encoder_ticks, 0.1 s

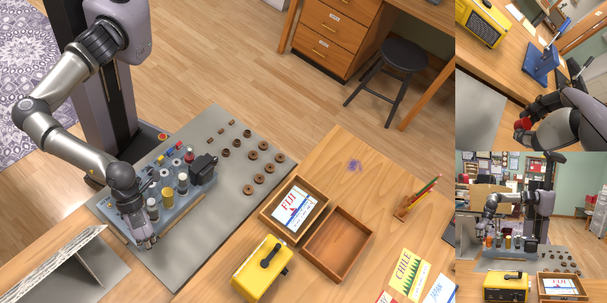R joints 132 93 48 90 -116 -59 41, 471 -527 155, 3 -1 -100, 81 -59 3, 11, tips 12 26 104, 20 51 105, 5 49 105, -8 35 49. Torso joints 684. Base. Camera 723 -790 1089, -17 54 -82, 89 44 11
3552,3104,2598,3076,733,1375,2517,11,12,26,104,20,51,105,5,49,105,-8,35,49,684,0,0,2048

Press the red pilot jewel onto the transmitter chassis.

3564,3309,2725,3294,632,1216,2501,0,13,34,102,19,47,104,5,45,103,-8,36,47,684,0,0,2048
